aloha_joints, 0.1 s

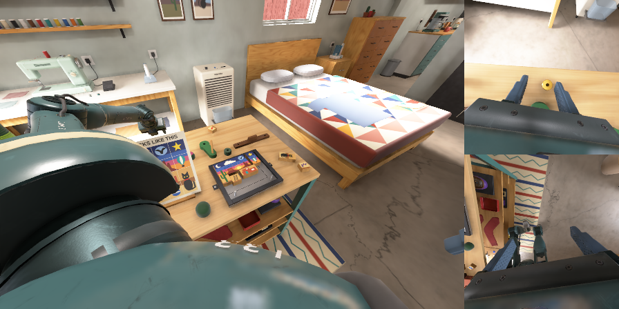R joints 113 58 -94 123 -71 97 -114, 358 -216 318, 0 0 -100, 0 -100 0, 110. L joints 47 86 -78 59 -102 33 45, 366 788 80, 30 47 -83, 84 -54 0, 54. Torso joints 419. Base. Head 39 44. Camera 94 52 571, 55 46 -69, 64 -77 0
[0.816, 1.503, -1.365, 1.034, -1.774, 0.585, 0.784, 0.49, 1.976, 1.006, -1.633, 2.145, -1.233, 1.688, -1.989, 1.00, 0.419, 0.000, 0.000, 0.000, 0.689, 0.767]

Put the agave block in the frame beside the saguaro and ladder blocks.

[0.814, 1.504, -1.366, 1.033, -1.768, 0.581, 0.780, 0.49, 1.978, 1.005, -1.632, 2.148, -1.233, 1.688, -1.985, 1.00, 0.419, -0.044, 0.022, 0.025, 0.689, 0.766]
